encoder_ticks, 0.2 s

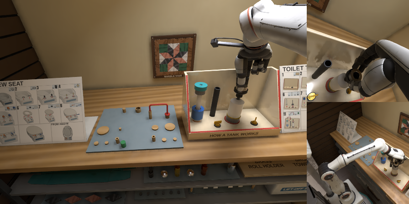R joints 11 -11 103 -39 63 9, 556 -148 224, -2 -11 -99, 86 -51 4, 34, tips 22 38 177, 34 93 178, 9 95 178, -15 61 79, -31 60 72. Torso joints 357. Base. Camera -14 215 531, 84 1 -54, -2 -100 -5
2168,1921,3221,1608,2762,2146,34,22,38,177,34,93,178,9,95,178,-15,61,79,-31,60,72,357,0,0,2048

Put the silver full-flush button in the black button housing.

2167,1920,3223,1607,2760,2149,37,22,36,177,34,95,178,9,97,178,-15,62,79,-31,60,72,357,0,0,2048
